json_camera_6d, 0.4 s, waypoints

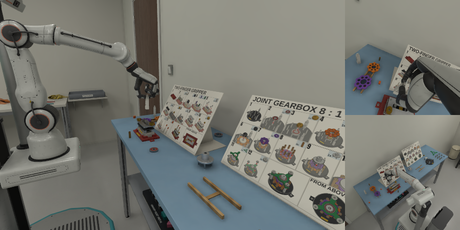R -146 -92 1073, -5 91 41, 95 -8 29, 1, tips 24 50 153, 26 82 156, 9 64 89, -14 61 79, -31 59 72. Base. Camera 387, -1 -96 -26
{"arm": {"position": [-0.146, -0.092, 1.073], "rotation": [-0.299, -0.402, 0.865, 0.953, -0.082, 0.292], "gripper": 0.001, "thumb": [0.024, 0.050, 0.153], "index": [0.026, 0.082, 0.156], "middle": [0.009, 0.064, 0.089], "ring": [-0.014, 0.061, 0.079], "little": [-0.031, 0.059, 0.072]}, "base": [0.000, 0.000, 0.000]}

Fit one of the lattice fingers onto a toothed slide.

{"arm": {"position": [-0.166, -0.047, 1.042], "rotation": [-0.382, -0.408, 0.829, 0.922, -0.112, 0.370], "gripper": 0.000, "thumb": [0.026, 0.060, 0.150], "index": [0.027, 0.072, 0.151], "middle": [0.009, 0.063, 0.089], "ring": [-0.014, 0.062, 0.079], "little": [-0.030, 0.059, 0.072]}, "base": [0.000, 0.000, 0.000]}
